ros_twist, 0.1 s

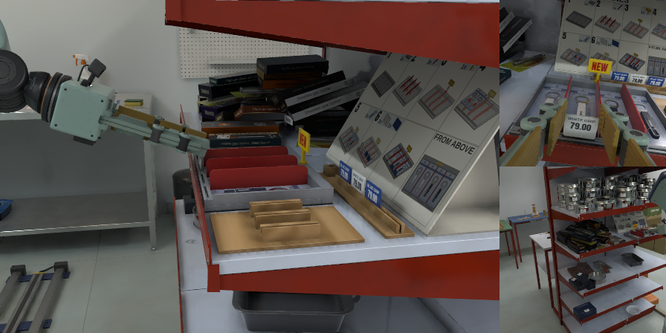R 794 -485 394, 94 -1 -35, -1 -100 0, 48. Base. Camera 745 -1328 599, 18 94 -29, 98 -18 0

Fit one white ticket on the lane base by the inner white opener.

twist: {linear: {x: 0.000, y: -0.001, z: -0.021}, angular: {x: 0.00, y: 0.00, z: 0.00}}
gripper: {position: 0.038}
cmd_vel: {linear: {x: 0.000, y: 0.000}, angular: {z: 0.00}}
